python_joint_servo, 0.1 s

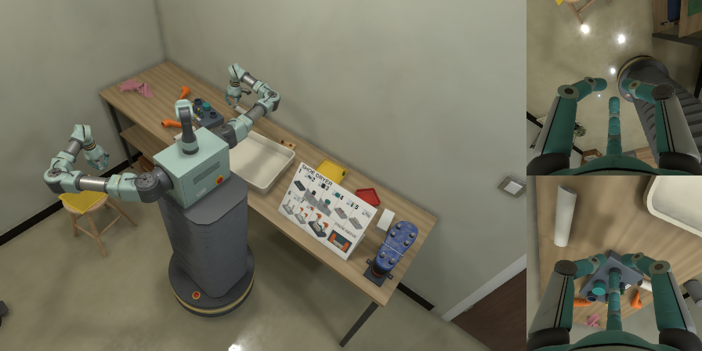R joints 76 88 -65 92 -128 115 57, 394 -595 183, 10 1 -99, 2 100 1, 26, tips 0 -21 147, 18 10 147, -18 10 147. L joints 89 42 -88 95 -122 108 -59, 532 218 133, -3 -6 -100, 22 -97 5, 26, tips 0 21 146, 18 -10 147, -18 -10 147. Torso joints 347. Base. Camera -820 558 1429, 42 -51 -75, -74 -67 5
right.servo_j([1.323, 1.543, -1.137, 1.610, -2.238, 2.011, 0.990])
right.gripper.move(0.026)
right.move_thumb(0.000, -0.021, 0.147)
right.move_index(0.018, 0.010, 0.147)
right.move_middle(-0.018, 0.010, 0.147)
left.servo_j([1.561, 0.736, -1.541, 1.653, -2.125, 1.886, -1.035])
left.gripper.move(0.026)
left.move_thumb(0.000, 0.021, 0.146)
left.move_index(0.018, -0.010, 0.147)
left.move_middle(-0.018, -0.010, 0.147)
torso.move(0.347)
base.move(0.000, 0.000, 0.000)

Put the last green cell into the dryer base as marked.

right.servo_j([1.324, 1.553, -1.135, 1.625, -2.233, 2.008, 0.997])
right.gripper.move(0.025)
right.move_index(0.017, 0.010, 0.146)
left.servo_j([1.562, 0.746, -1.538, 1.669, -2.126, 1.886, -1.029])
left.move_index(0.019, -0.011, 0.147)
left.move_middle(-0.019, -0.011, 0.147)
base.move(-0.041, 0.015, -0.048)
